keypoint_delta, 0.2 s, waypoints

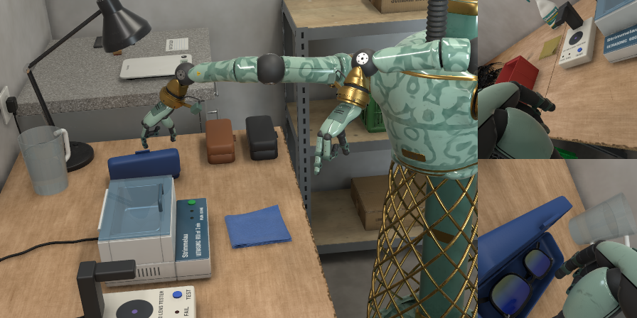R -253 770 1585, 0 97 25, -96 7 -28, 39, tips 12 4 105, 13 75 106, 5 36 62. L 143 649 1206, 0 100 0, 66 0 75, 61, tips 13 10 103, 13 -89 104, 5 -38 68. Camera 867, -3 47 88, 100 6 0

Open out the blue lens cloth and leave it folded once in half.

R500500500505500501496500499t500500500i500500500m500500500 L500500500497500497503500503t500500500i500500500m500501494
